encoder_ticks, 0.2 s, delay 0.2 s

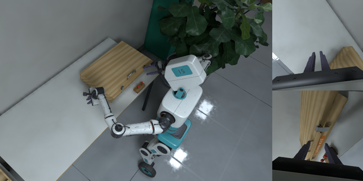R joints 86 94 -114 126 -137 11 132, 470 -304 932, 74 41 -54, -55 -10 -83, 64. L joints 97 50 -89 82 80 -75 89, 634 324 1021, 42 0 -91, 75 -57 34, 20. Torso joints 374. Base. Camera -17 987 2528, 22 -53 -82, -82 -55 13
3023,3122,753,3484,494,2177,3555,64,3146,2616,1030,2981,2959,1192,3057,20,374,0,0,2048

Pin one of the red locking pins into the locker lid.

2966,3140,756,3463,463,2063,3411,64,3146,2616,1030,2980,2959,1192,3057,20,374,0,0,2048
